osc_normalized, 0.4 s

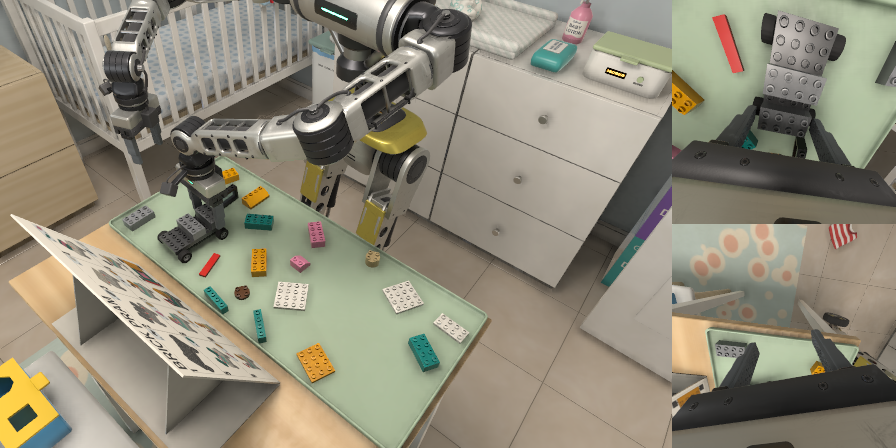R 450 -280 113, 0 0 -100, -89 -46 0, 74. L 443 -52 55, 0 0 -100, 3 -100 0, 76. Base. Camera 789 657 787, -52 -48 -71, -71 71 4

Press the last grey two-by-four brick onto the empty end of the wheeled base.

[0.152, 0.131, -0.044, 0.000, 0.000, -0.120, -0.34, -0.014, 0.040, 0.170, 0.000, 0.000, -0.021, -0.37, 0.000, 0.000, 0.000]
